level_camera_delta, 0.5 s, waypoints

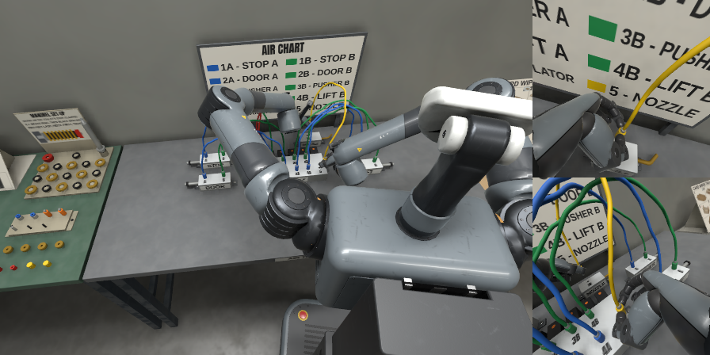R 191 769 708, -58 68 46, 72 16 68, 2, tips 18 33 108, 25 57 109, 6 45 63, -14 44 56. L 155 761 902, 70 67 25, 48 -19 -86, 0, tips 16 -34 107, 25 -57 109, 6 -45 63, -14 -43 56. Base. Camera 854, -2 77 64, 100 3 0

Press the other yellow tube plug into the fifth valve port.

R487517509500500500498t503511495i499489493m500500500r500500499 L500520498501499499499t504490496i499512491m500500500r500500500 B500500500
